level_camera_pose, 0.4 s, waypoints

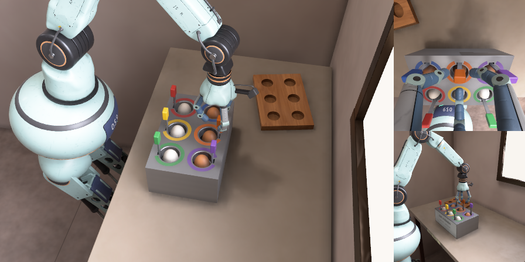R 50 896 834, -1 100 0, -66 0 -75, 45, tips 0 -31 146, 26 15 147, -26 15 147. Base. Camera 1088, 0 75 66, 100 1 0
R512724459499600500434500425045t500500500i500500500m500500500 B500500500

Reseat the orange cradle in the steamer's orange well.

R513724459499600501434500425034t500505500i496498500m505497500
